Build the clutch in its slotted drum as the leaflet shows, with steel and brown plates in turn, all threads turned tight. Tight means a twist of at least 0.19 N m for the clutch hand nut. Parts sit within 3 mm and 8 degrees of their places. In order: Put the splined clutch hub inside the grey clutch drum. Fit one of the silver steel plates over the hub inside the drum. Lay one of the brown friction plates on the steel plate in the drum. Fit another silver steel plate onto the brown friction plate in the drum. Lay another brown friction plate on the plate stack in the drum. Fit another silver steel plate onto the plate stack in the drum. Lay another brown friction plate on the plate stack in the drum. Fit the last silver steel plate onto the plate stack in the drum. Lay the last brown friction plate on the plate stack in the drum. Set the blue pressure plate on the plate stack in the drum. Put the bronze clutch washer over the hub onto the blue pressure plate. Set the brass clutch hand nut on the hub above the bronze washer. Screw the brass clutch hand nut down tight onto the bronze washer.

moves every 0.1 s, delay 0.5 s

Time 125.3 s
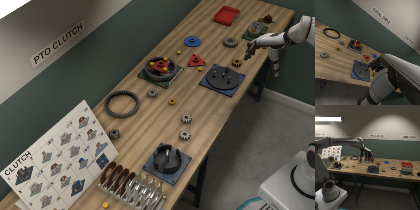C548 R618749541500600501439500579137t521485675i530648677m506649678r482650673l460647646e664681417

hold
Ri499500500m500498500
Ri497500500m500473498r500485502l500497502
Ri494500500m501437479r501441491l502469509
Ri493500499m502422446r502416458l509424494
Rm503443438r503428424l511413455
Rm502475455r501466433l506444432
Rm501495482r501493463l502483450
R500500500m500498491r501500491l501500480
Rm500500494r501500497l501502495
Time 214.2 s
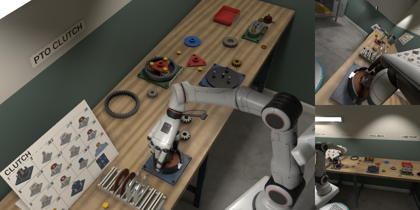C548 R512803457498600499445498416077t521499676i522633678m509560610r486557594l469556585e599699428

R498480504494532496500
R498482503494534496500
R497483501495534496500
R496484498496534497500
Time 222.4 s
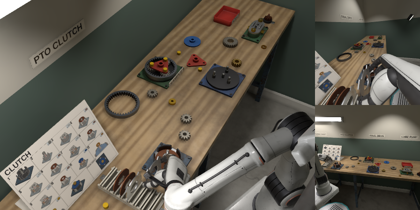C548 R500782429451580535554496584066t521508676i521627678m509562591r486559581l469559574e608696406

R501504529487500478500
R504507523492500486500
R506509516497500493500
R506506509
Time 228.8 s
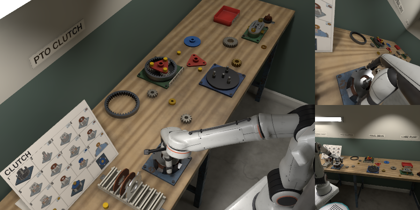C548 R512798457499600501492499600134t521489676i533642679m509646678r486557594l470556584e615695411

hold
Ri500505499
Ri501509497
Rt500503501i500505498m500499500
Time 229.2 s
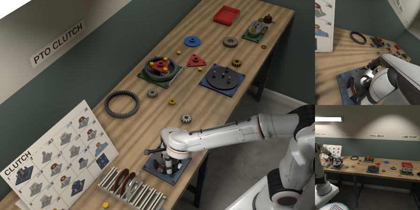C548 R512799457499600501492499600137t521487676i534646678m509646678r486557594l470556585e615695411

Rt500507501i500496500m500496500
R502499500i500492501
Rt500499500i500493501m500496500
Ri500499500m500495500
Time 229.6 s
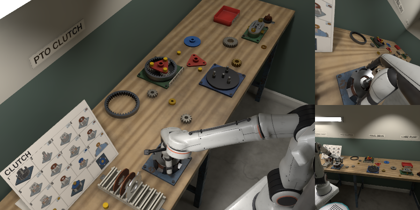C548 R512799457499600501492499600136t521487676i533641679m509646678r486557594l470556585e615695411

R501499501i500501500
Rm500495500
Rt500504501i500498500m500499500r500500499
Rt500510502i500495501m500498500r500500496l501500497
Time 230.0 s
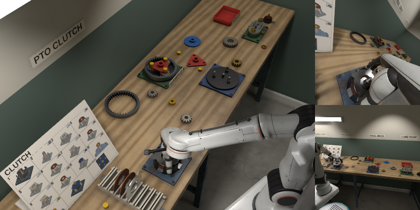C548 R512799457499600501492499600129t521492677i534642678m509643678r486557594l470556585e615695411

Rt500515503i499493501m500496500
Ri500494501m500494500r500500496l501501496
Ri499493501m500492500r500500496l501501496
Ri500493501r500500496
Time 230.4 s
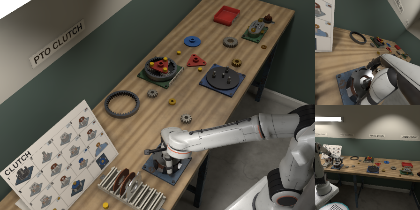C548 R513799457499600501492499600131t521488676i534642678m509638678r486557594l470556585e615695411

Rr500501496l500501497
Ri500494501r500501496l500501497
hold
Rr500501496l500501497
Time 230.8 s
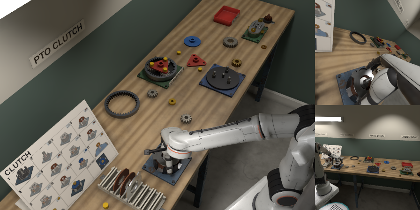C548 R513799457499600501492499600126t521492677i534639678m509639678r486557590l470556581e615695411

R501498500500497500500
R501496500500493500500r499501497l500501497
R501495501500487500500
R500496501500481500500r499502498l500501498
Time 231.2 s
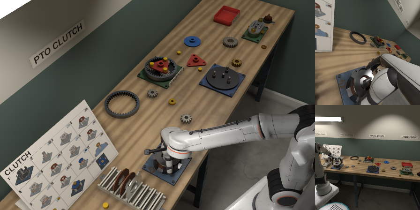C548 R513799457499600501492499600126t521491677i534638678m509639678r486558585l470558577e615695411

R501498501500476501500
R501498501500473501500
R501498501500472501500
R500498501499472501500
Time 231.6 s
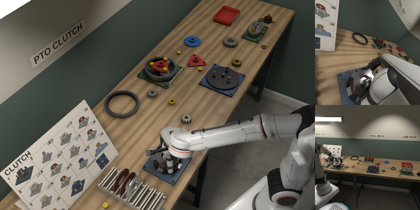C548 R513798457499600501485499599126t521491677i534638678m509639678r486559581l469559574e617695411

R501498501499474501500
R501497501500477501500
R500497501500482501500
R500497502500487502500
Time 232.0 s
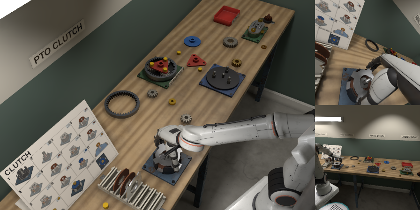C548 R512798457499600501450499586126t521491677i534638678m509639678r485560580l469560572e626695409

R500498501499492502500
R501498500499496501500
hold
hold
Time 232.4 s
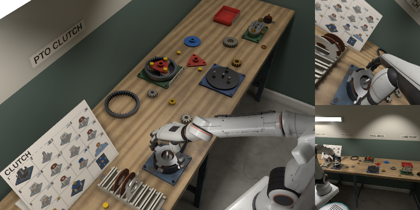C548 R512798457499600500422499562126t521491677i534638678m509639678r485560580l469560572e631696406

hold
R501501500500501500500
R501503500501501499500
R501503500
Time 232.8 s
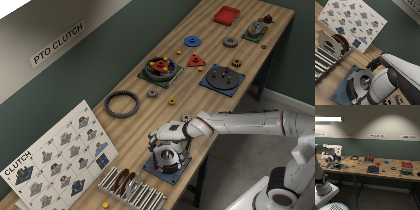C548 R512797457498600500415498553126t521491677i534638678m509639678r485560580l469560572e631696405

hold
R500500501
R500500501
R501501500
R501502499
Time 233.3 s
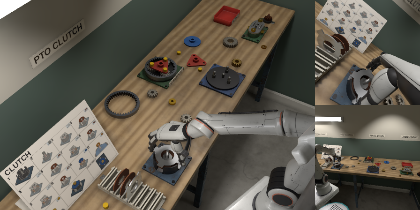C548 R512798457498600500416499554126t521491677i534638678m509639678r485560580l469560572e631696406

R501504500
R501505500
R501506500
R501507500
